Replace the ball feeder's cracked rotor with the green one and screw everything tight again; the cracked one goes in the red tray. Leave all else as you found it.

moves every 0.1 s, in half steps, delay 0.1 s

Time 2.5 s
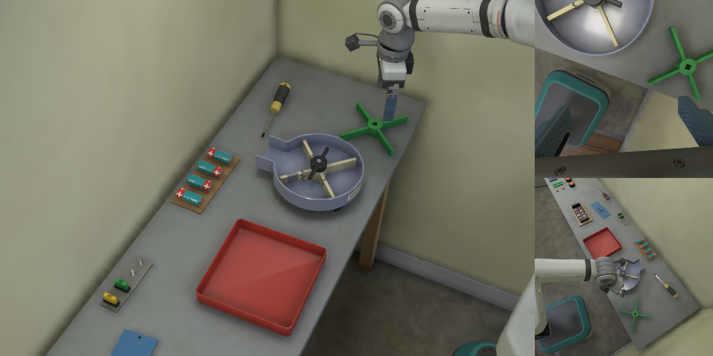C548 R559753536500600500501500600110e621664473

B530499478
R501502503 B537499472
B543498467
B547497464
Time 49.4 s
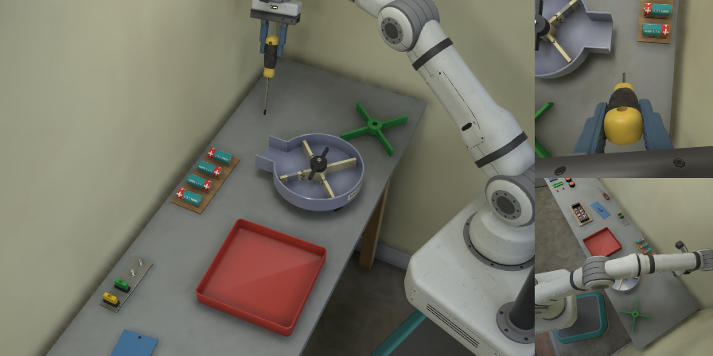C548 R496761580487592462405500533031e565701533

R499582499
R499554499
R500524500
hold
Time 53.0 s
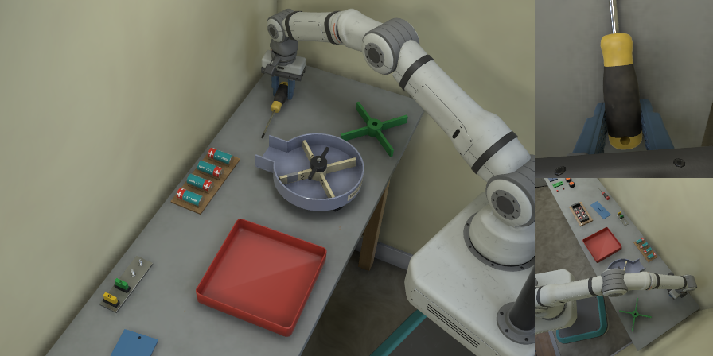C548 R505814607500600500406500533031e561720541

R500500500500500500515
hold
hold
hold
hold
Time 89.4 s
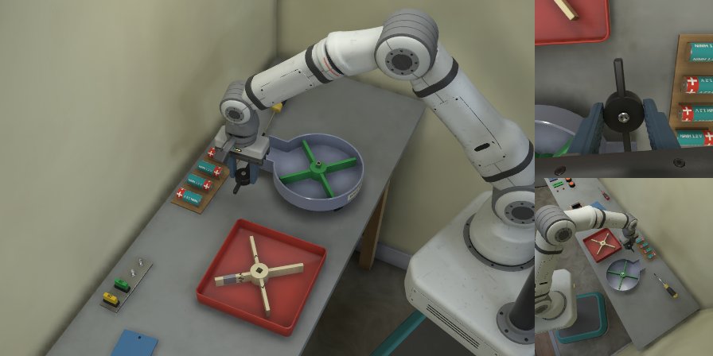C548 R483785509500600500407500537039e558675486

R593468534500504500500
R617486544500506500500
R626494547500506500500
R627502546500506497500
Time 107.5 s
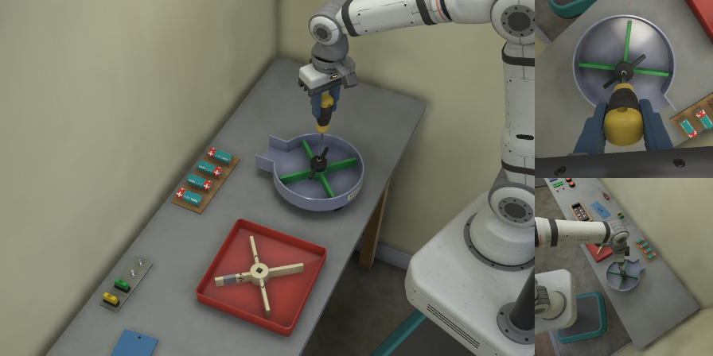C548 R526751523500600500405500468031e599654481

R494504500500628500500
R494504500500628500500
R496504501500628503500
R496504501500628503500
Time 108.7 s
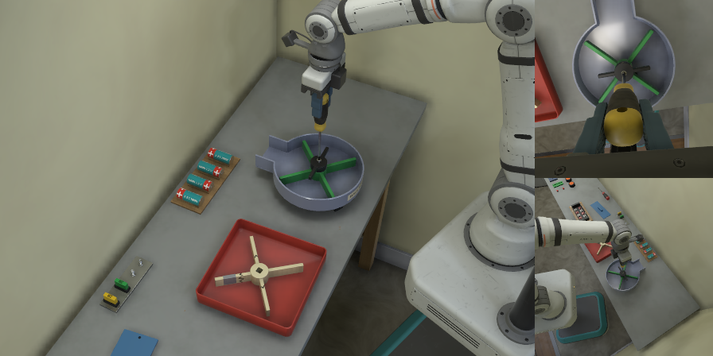C548 R524751525500600500568500573031e597654482

R503504503501628501500
R503504503501628501500
R504504501501628501500
R506504500501628501500
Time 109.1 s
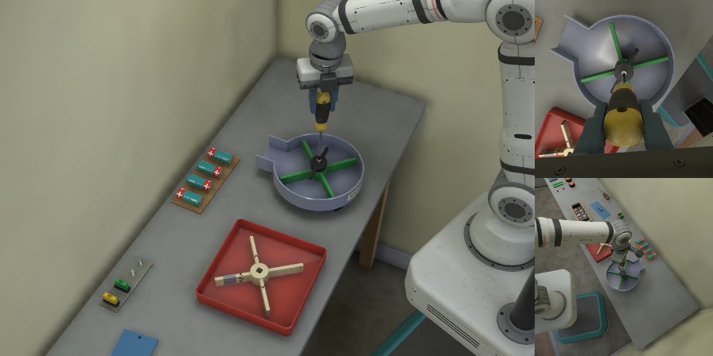C548 R525751525500600500600500494031e598654482

R504504499501628501500
R503504497501628501500
R501504496501628501500
R501504496501620501500
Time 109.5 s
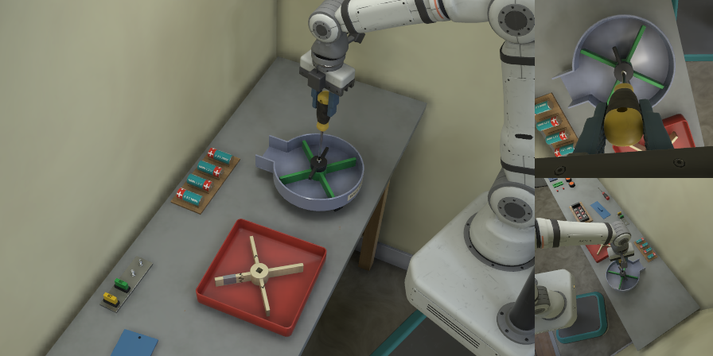C548 R526751525500600500558500419031e599654481

R500504497501580501500
hold
R500504500500508500500
hold
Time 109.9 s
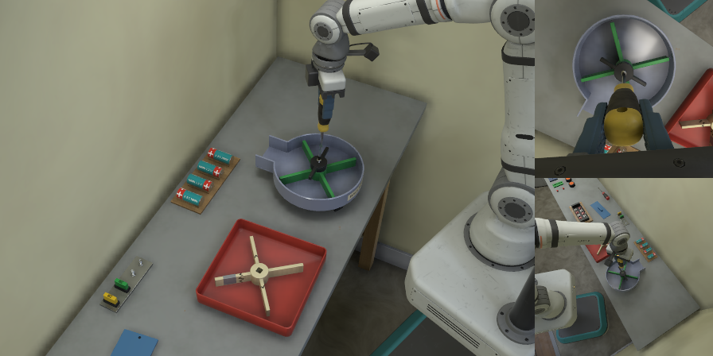C548 R526751524500600500516500401031e599654481

hold
R500498500
R500492500500492500500
R499490501500450500500
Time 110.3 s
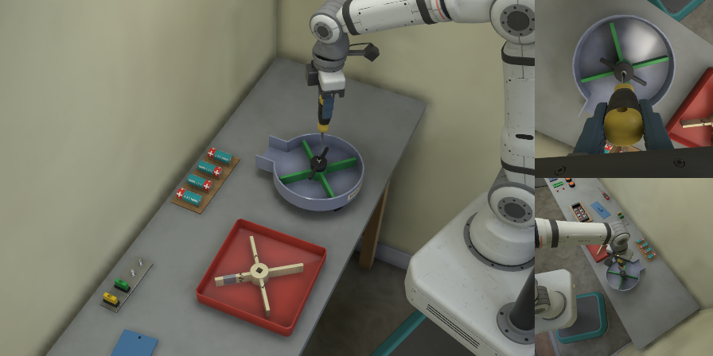C548 R526751525500600500517500401031e599654481

R499494504500404500500
R496498504500378500500
R496500504500372500500
R496500501500372500500
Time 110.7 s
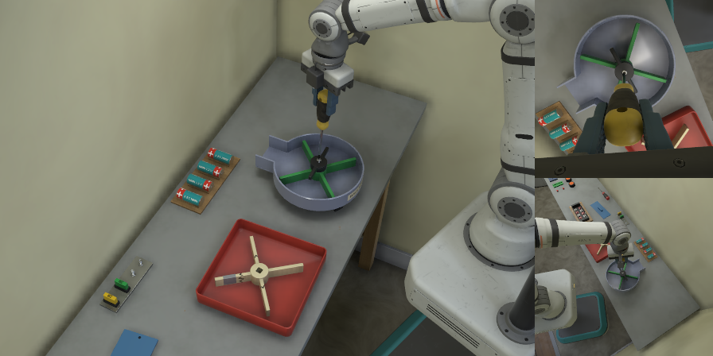C548 R526750525500600500580500440031e599654481

R496500501500372500500
R496500501500372500500
R494498500500370500500
R496498499500370500500
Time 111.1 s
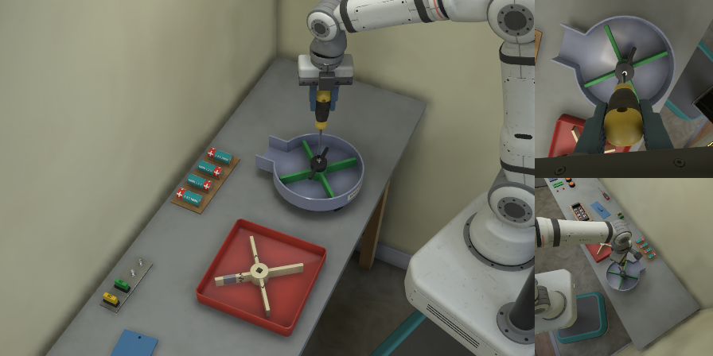C548 R525750526500600500597500525031e598654481

R496498496500372500500
R496500496500372500500
R497498494500372500500
R499500496500372500500
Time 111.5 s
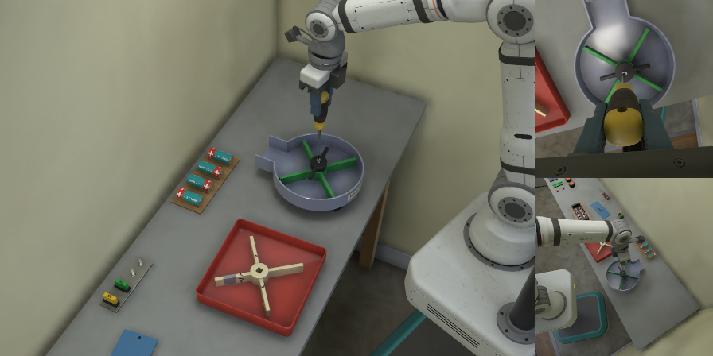C548 R524750525499600500541500591031e598654481

R501498496500372500500
R501500496500372500500
R501498496500370500500
R503500494500370500500
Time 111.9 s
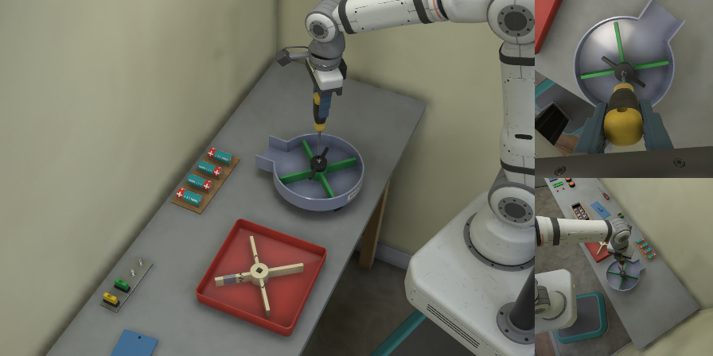C548 R524750524499600500455500589031e598654481

R504500496500372500500
R506500497500372500500
R504498499500372500500
R506498500500372500500
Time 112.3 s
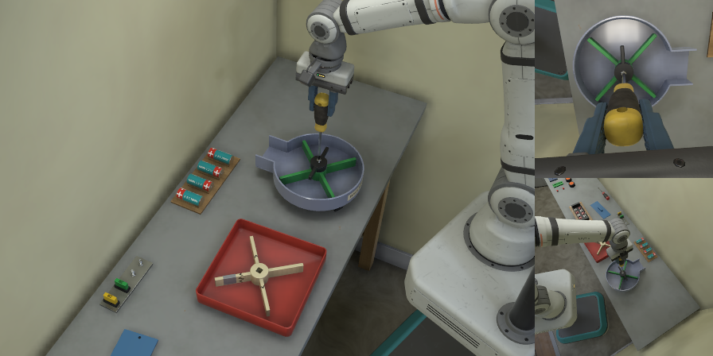C548 R525750523500600500402500520031e599654481

R506500500500380500500
R503506500500420500500
R500510500500474500500
R499508499500544500500
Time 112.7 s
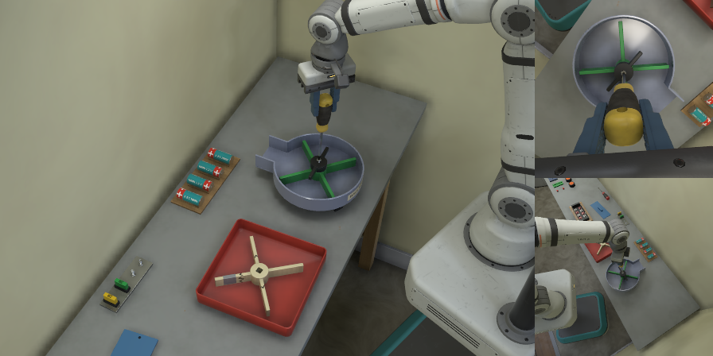C548 R526751523500600500406500465031e599654481

R496504499501596501500
R494502500501622501500
R494502503500628500500
R494502503499630501500
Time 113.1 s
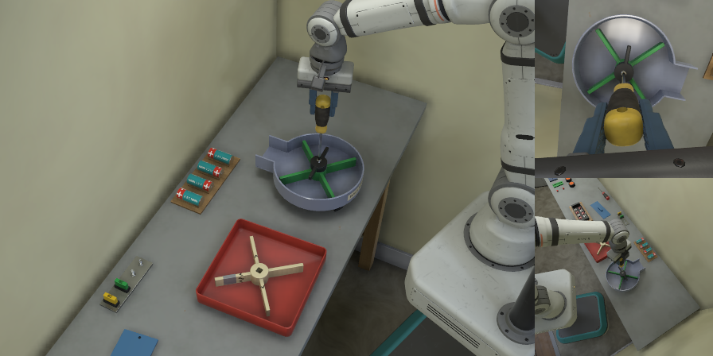C548 R525751523500600500407500538031e598654481

R496502504500630503500
R497502503501630501500
R496502504500630500500
R497504506500630500500
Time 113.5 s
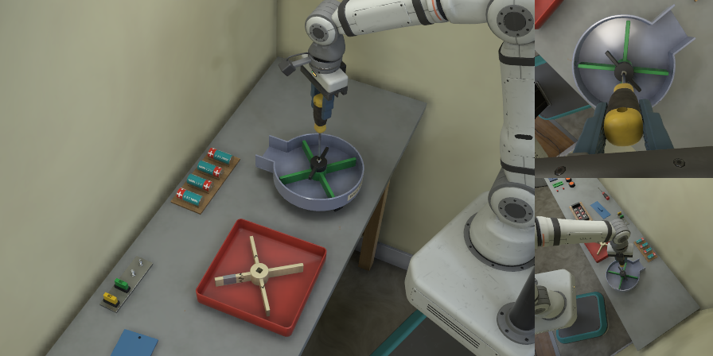C548 R524751524500600500472500596031e597654481

R500504506500630503500
R501504504500630503500
R501504504501630501500
R501504504500630500500
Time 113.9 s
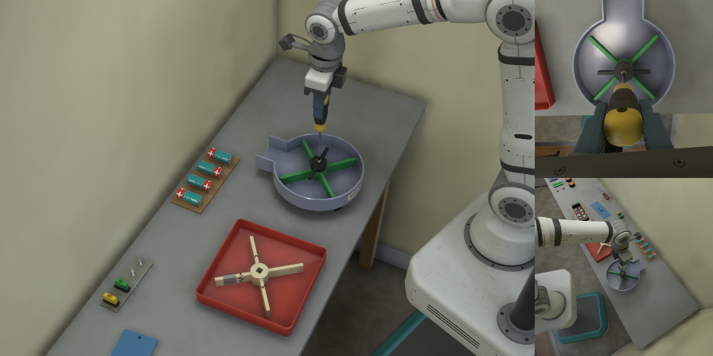C548 R525751525500600500558500582031e597654482

R501504504501630501500
R504504504500630503500
R504504501501628501500
R504504501501628501500
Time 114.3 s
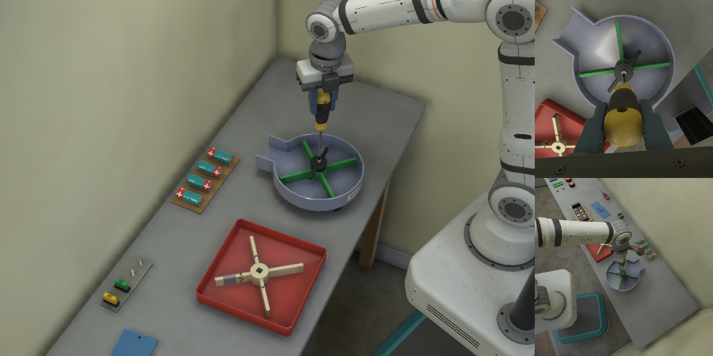C548 R525751525500600500600500506031e598654482

R504504499501630501500
R504504499501630501500
R503504497501630501500
R503504497500630500500
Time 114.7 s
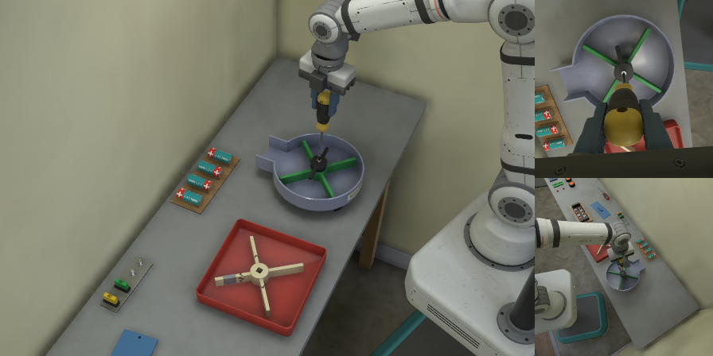C548 R526751525500600500567500426031e599654481

R501504496501622501500
R500504497501580501500
hold
R499504501500506500500
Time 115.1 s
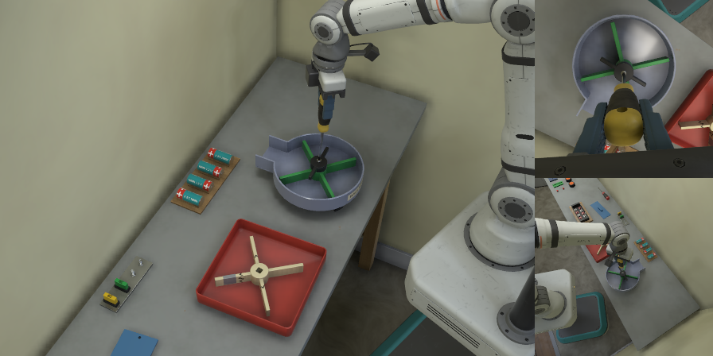C548 R527751524500600500516500401031e599654481

hold
hold
R500498500
R501492499500492500500
R500492500500450500500
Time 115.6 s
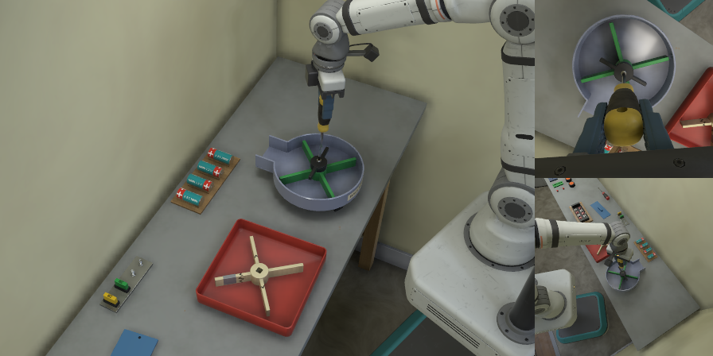C548 R526751524500600500516500401031e599654481

R500494503500404500500
R496498504500378500500
R496500504500372500500
R496500501500372500500
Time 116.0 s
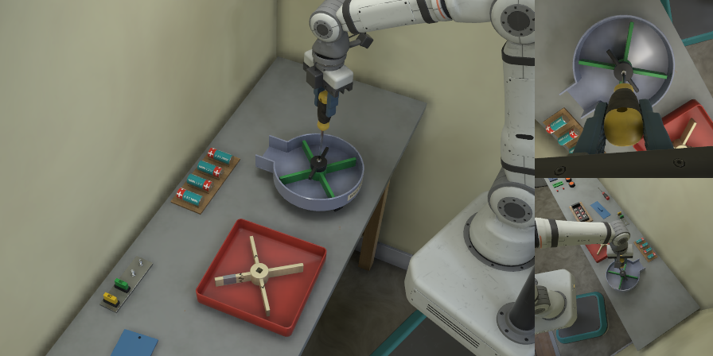C548 R526750525500600500572500431031e599654481

R496500501500372500500
R496498501500372500500
R494498500500370500500
R496498499500370500500
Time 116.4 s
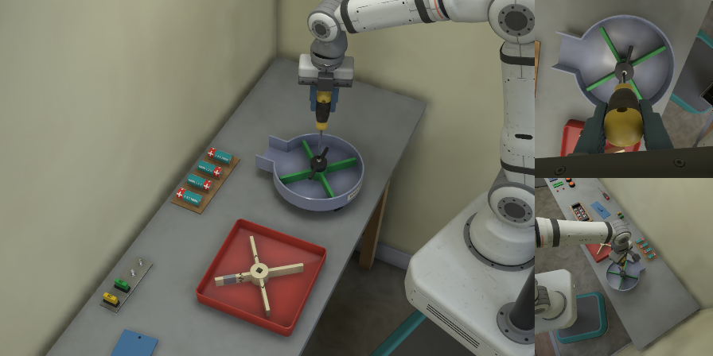C548 R525750525500600500599500513031e598654481

R494500497500372500500
R497500497500372500500
R499500496500372500500
R500498494500372500500
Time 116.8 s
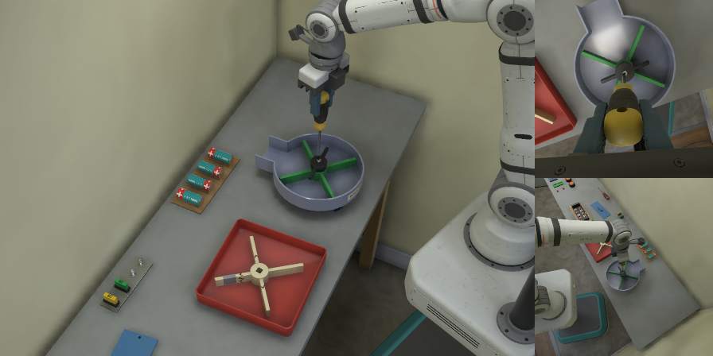C548 R524750525499600500551500586031e598654481

R500498494500372500500
R500498494501370499500
R501500496501370499500
R501500496500372500500
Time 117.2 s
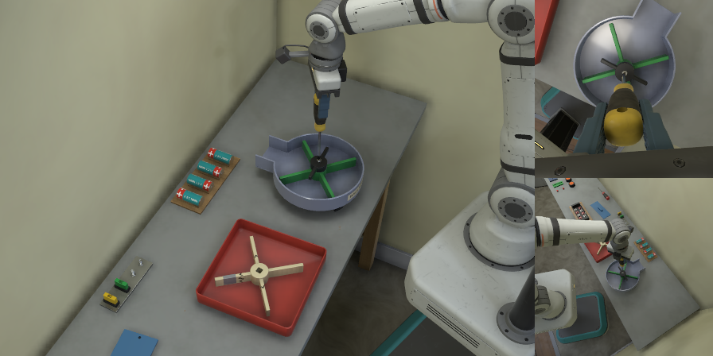C548 R524750524500600500465500594031e598654481

R504500496500372500500
R506498497500372500500
R506498497500372500500
R506500500500372500500
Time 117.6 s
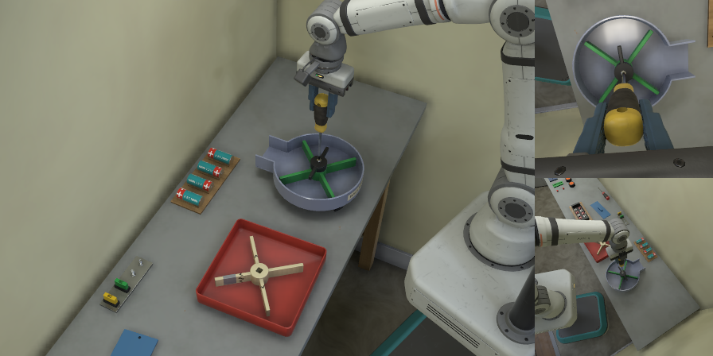C548 R525750523499600500405499531031e599654480

R506502500500378500500
R503504500500420500500
R500508500500476500500
R497508500500544500500
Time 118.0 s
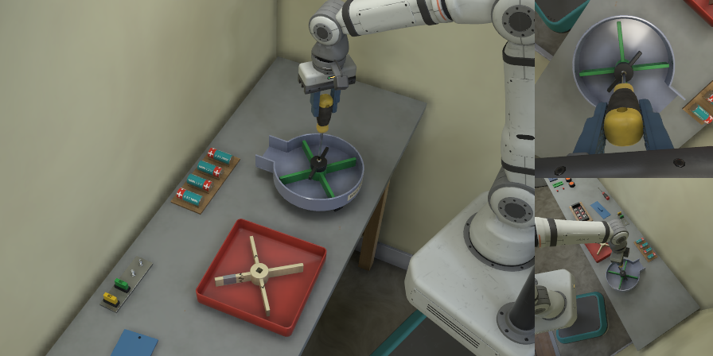C548 R526751523499600500407499464031e599654480

R496504499500596500500
R494502500500622500500
R496502501499628501500
R496502501499630501500
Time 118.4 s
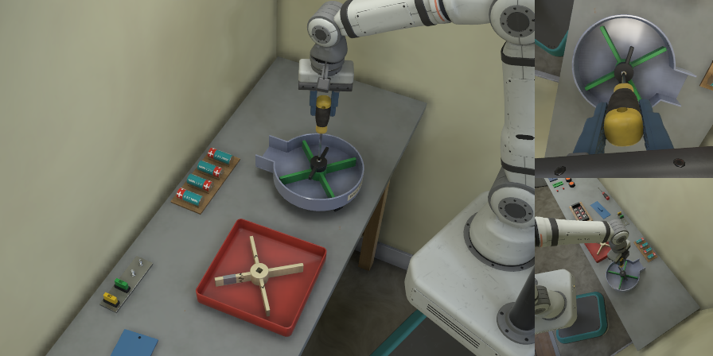C548 R525751523500600500404500527031e598654481

R497502503499630501500
R496502504500630500500
R496502504499630501500
R499502504499630501500
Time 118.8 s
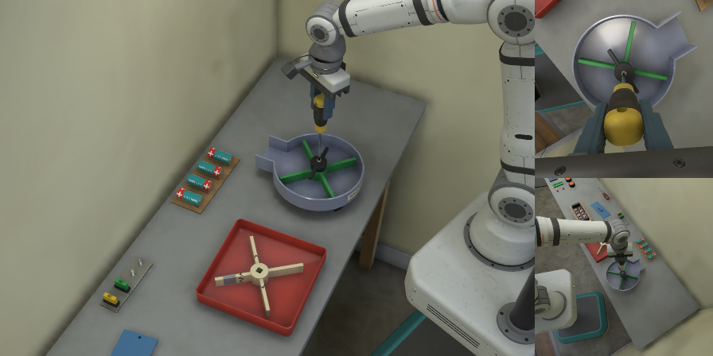C548 R524751524500600500461500592031e598654481

R500502506499630501500
R501502504499630501500
R501502504500630500500
R503502503501630501500
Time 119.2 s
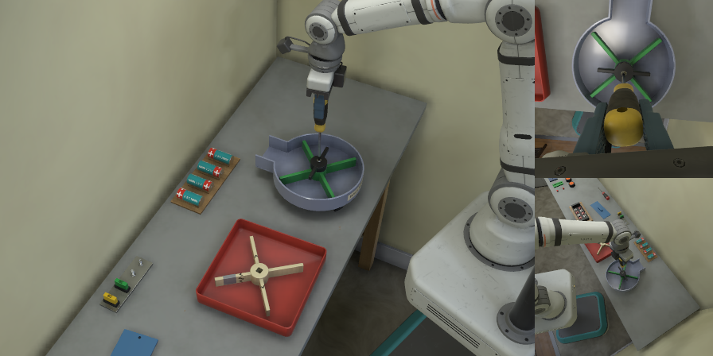C548 R525751525500600500548500588031e597654482

R503504503501630501500
R504504501500630503500
R504504501499628501500
R504504501500628500500
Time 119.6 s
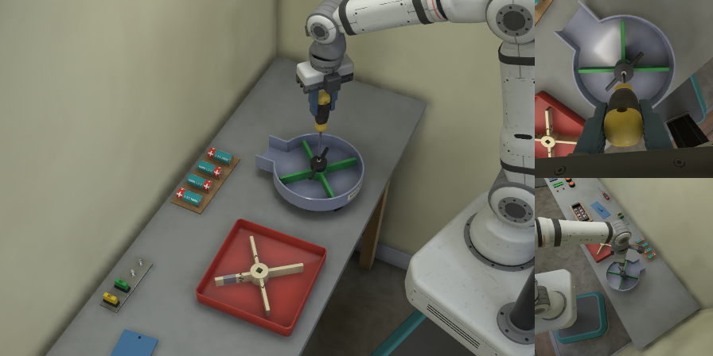C548 R525751525500600500599500517031e598654482

R504504499500630500500
R506504497501630501500
R504504496501630501500
R504504496500630500500
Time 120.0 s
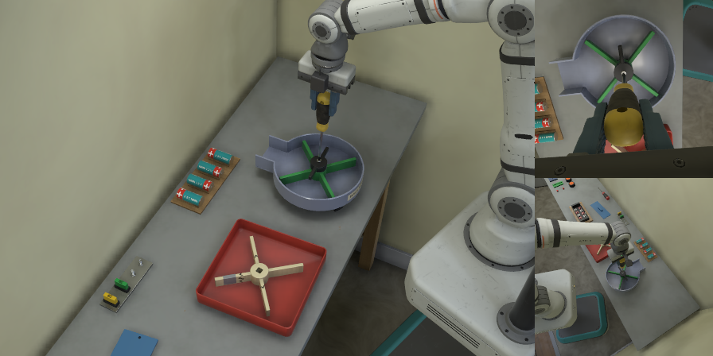C548 R526752525499600500575500434031e599654481

R501504496500622500500
R500504497500580500500
hold
R500504500500506500500
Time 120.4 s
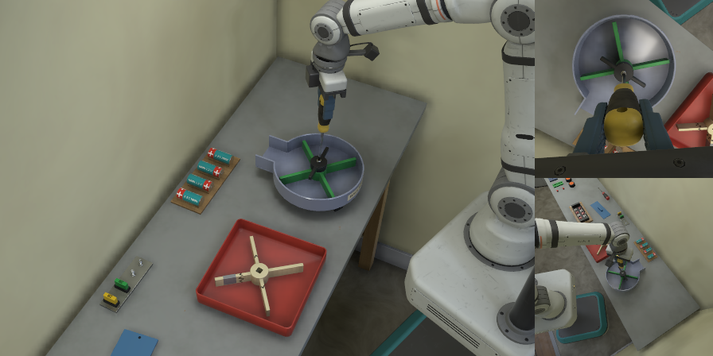C548 R527752524500600500516500401031e599654481

hold
hold
R500498500
R500492500500492500500
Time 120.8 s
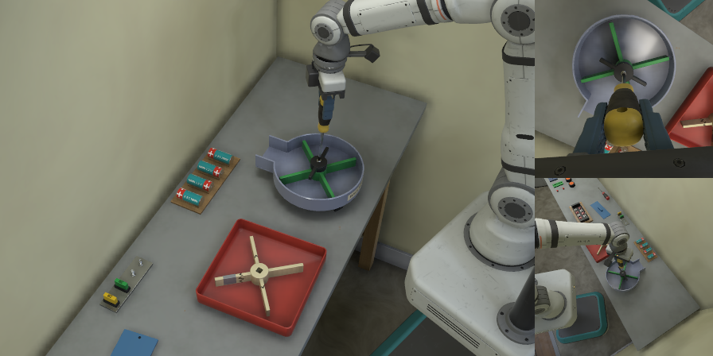C548 R527752524499600500515500401031e599654481

R499492501500450500500
R500494503500404500500
R499498504500376500500
R496500504500372500500
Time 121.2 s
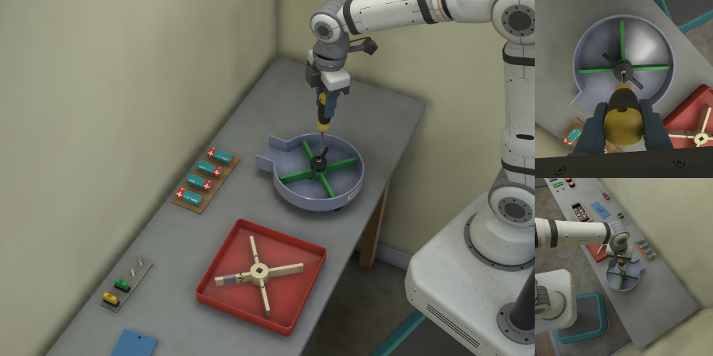C548 R527751525499600500555500417031e599654481

R494500503500372500500
R496500501500372500500
R494500500500372500500
R496498499500372500500
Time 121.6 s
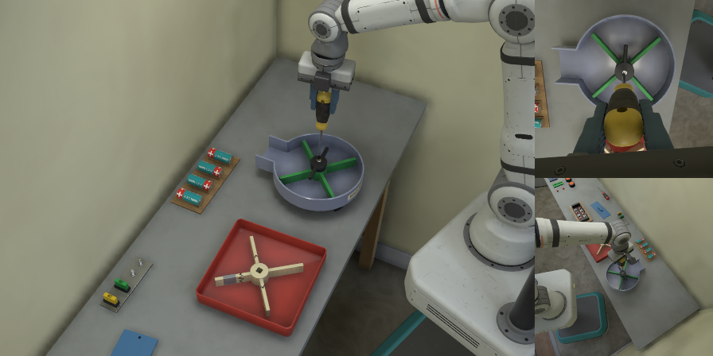C548 R526751525499600500600501491031e599654481

R496498499501370499500
R497498497501370499500
R496500496500372500500
R496500496500372500500
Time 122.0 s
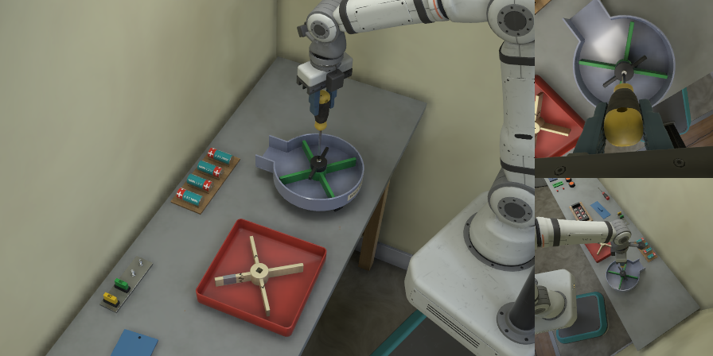C548 R525751525500600500569500573031e598654481

R499500496500372500500
R500498494500372500500
R501498496500372500500
R501500496500370500500
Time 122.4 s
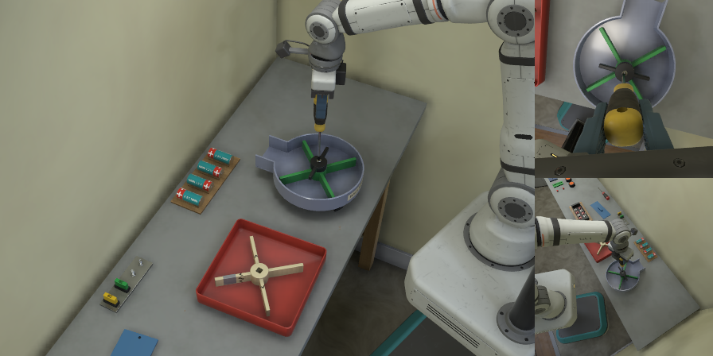C548 R524751524499600500487500599031e598654481

R504500496500370500500
R504500496501372499500
R504498496501372499500
R506498497500372500500
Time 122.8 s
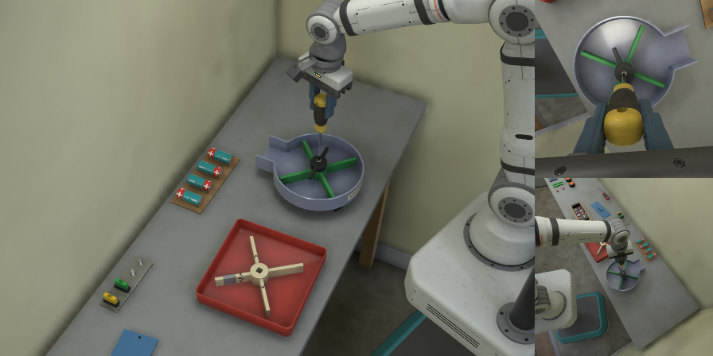C548 R525751523500600500414500552031e599654480

R506500500500370500500
R506500500500380500500
R503504500500422500500
R500508500500476500500
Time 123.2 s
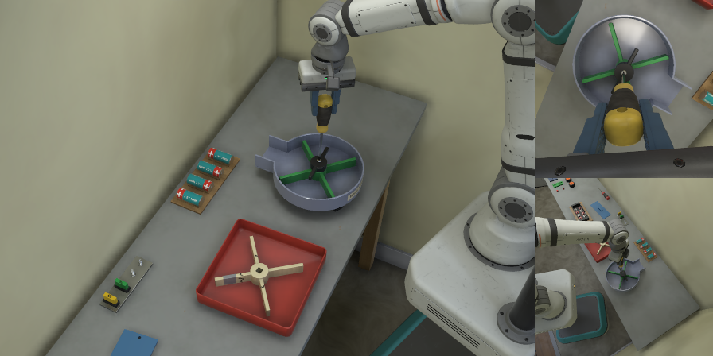C548 R526751523500600500405500470031e599653480

R499508501500542500500
R496504499500594500500
R496502499499624501500
R496502501499630501500
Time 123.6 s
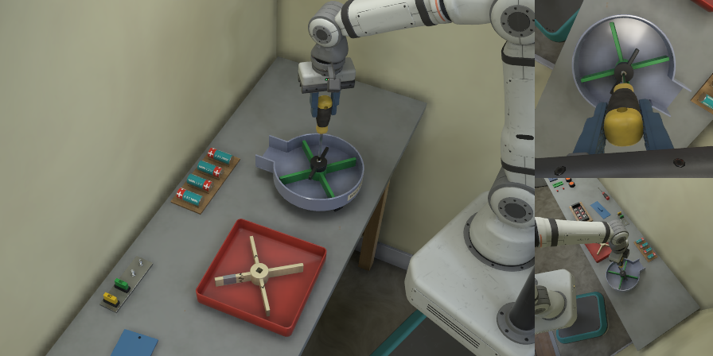C548 R525752523500600501400500505031e599654480

R496502501499630501500
R494502503497630500500
R496504504500630500500
R497504503499630501500
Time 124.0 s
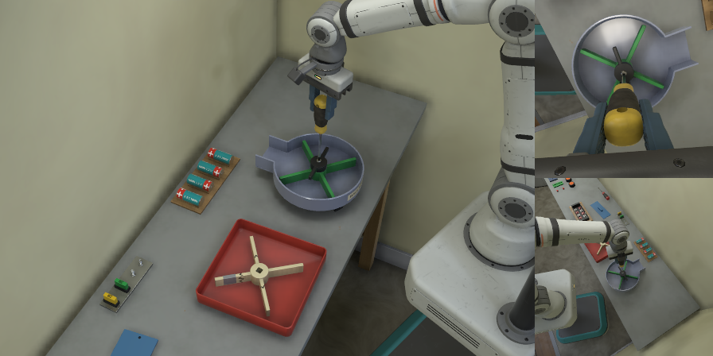C548 R525752523500600500442500581031e598654481

R499504504499630501500
R500504506499630501500
R501504504499630501500
R503504503499630501500
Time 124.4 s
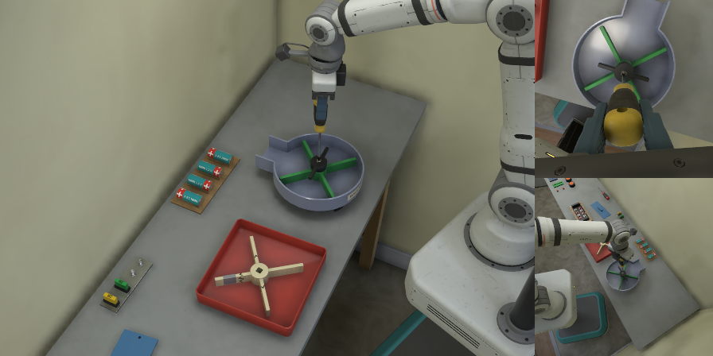C548 R524752525500600500527500596031e597654482

R503504503500630500500
R503504503499630501500
R504504501499630501500
R506504500499630501500
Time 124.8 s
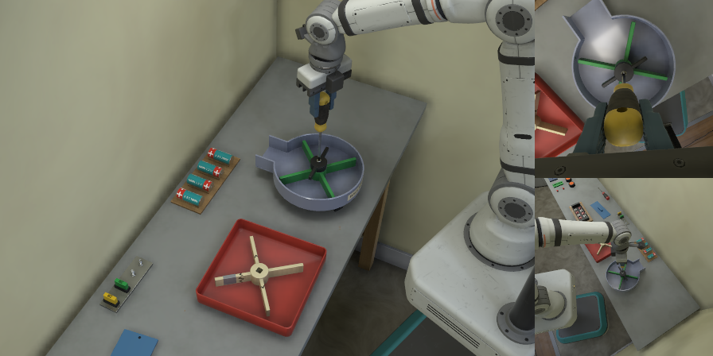C548 R525752525500600500592500539031e598654482

R504504499500628500500
R504504499500628500500
R506504497500630500500
R506504497499630501500
